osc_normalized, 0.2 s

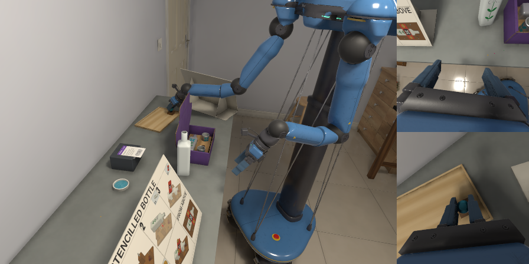R 531 -627 54, 32 -56 -77, -87 -49 0, 25. L 455 169 141, 56 -19 -81, -57 -80 -20, 94. Base. Camera 916 859 773, -32 -80 -51, -94 35 5

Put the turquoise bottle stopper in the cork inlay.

[0.000, 0.000, 0.050, 0.000, 0.000, 0.000, 1.00, 0.000, 0.000, 0.000, 0.000, 0.000, 0.000, -1.00, 0.000, 0.000, 0.000]
